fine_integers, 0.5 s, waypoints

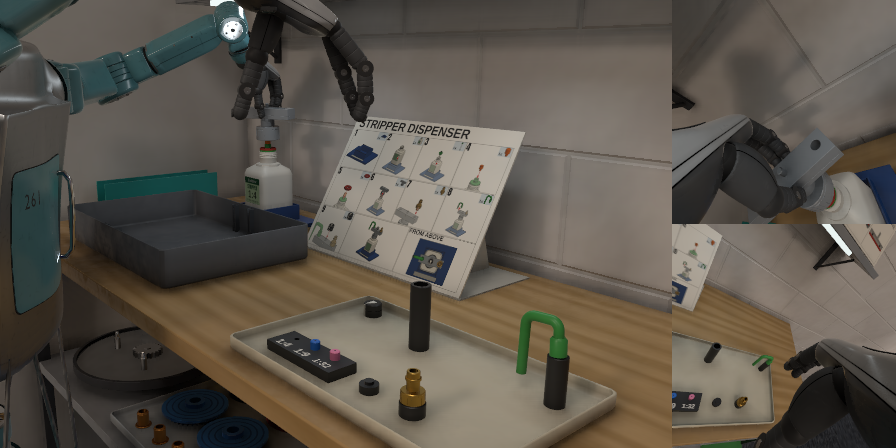R 502 -281 334, 0 0 -100, 100 0 0, 96, tips 15 -12 123, 21 106 124, 4 106 125. L 468 625 265, 1 3 -100, -54 -84 -3, 28, tips 15 -25 124, 23 -69 125, 6 -69 125. Base. Camera 470 -975 381, 10 97 -23, 100 -10 1
50166,-28053,33399,-22213,-22214,2,9600,1505,-1192,12311,2121,10563,12425,405,10616,12531,46825,62512,26475,-29837,8755,-80,2828,1536,-2538,12427,2347,-6879,12507,645,-6853,12539,0,0,0

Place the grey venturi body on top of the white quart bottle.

50103,-28010,33405,-22235,-22240,8,9600,1503,-1191,12311,2123,10560,12426,404,10614,12531,46864,62704,23093,-30114,8839,112,1357,1636,-4938,11727,2270,-5752,12214,542,-5587,12041,22,-36,-2
